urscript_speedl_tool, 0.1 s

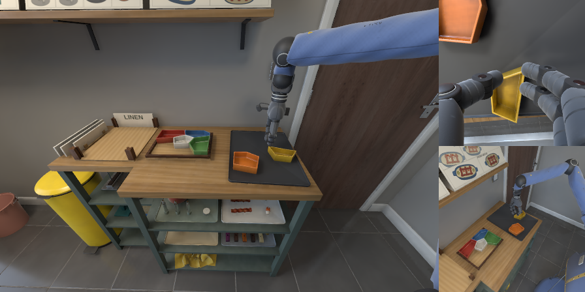R 234 389 626, -3 100 -8, 27 8 96, 24, tips 0 -24 176, 15 22 178, -15 22 178. Base. Head -11 34. Camera 480, 0 56 83, 100 0 0

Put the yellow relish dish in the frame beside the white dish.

speedl(in_tool([-0.156, 0.048, 0.007, 0.03, 0.01, 0.11]), a=5)
rq_move(215)
set_thumb([0.000, 0.000, 0.000])
set_index([0.000, 0.000, 0.000])
set_middle([0.000, 0.000, 0.000])
set_base([0.000, 0.000, 0.00])
set_head([0.00, 0.00])
